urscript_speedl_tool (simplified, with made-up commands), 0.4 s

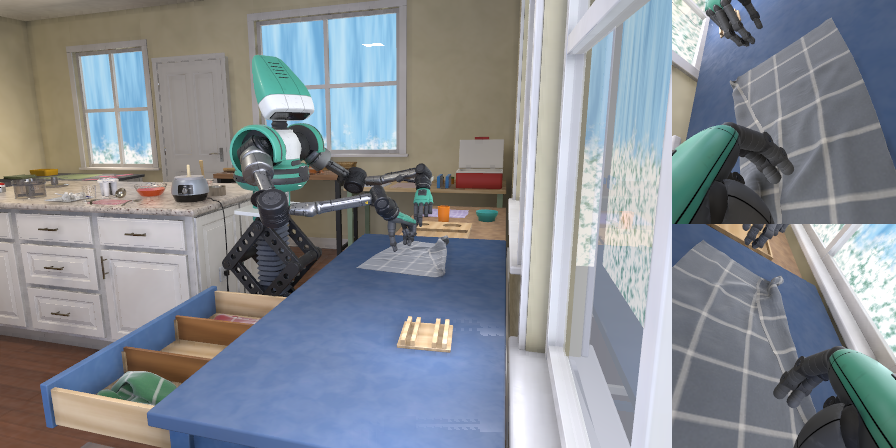R 210 415 1640, 9 99 10, 72 -13 68, 48, tips 15 15 124, 24 78 126, 6 78 125, -10 40 66, -21 39 59. L 328 413 2000, 0 100 -1, 20 1 98, 48, tips 15 -15 125, 23 -78 125, 6 -78 125, -10 -40 66, -21 -39 59. Base. Camera 1329, -1 20 98, 100 3 0

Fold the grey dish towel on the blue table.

right: speedl(in_tool([0.207, -0.083, -0.011, 0.17, 0.02, -0.49]), a=5)
right: rq_move(127)
right: set_thumb([0.000, 0.000, 0.000])
right: set_index([0.000, 0.000, 0.000])
right: set_middle([0.000, 0.000, 0.000])
right: set_ring([0.000, 0.000, 0.000])
right: set_little([0.000, 0.000, 0.000])
left: speedl(in_tool([0.105, 0.062, -0.004, 0.00, -0.01, 0.51]), a=5)
left: rq_move(127)
left: set_thumb([0.000, 0.000, 0.000])
left: set_index([0.000, 0.000, 0.000])
left: set_middle([0.000, 0.000, 0.000])
left: set_ring([0.000, 0.000, 0.000])
left: set_little([0.000, 0.000, 0.000])
set_base([0.000, 0.000, 0.000])
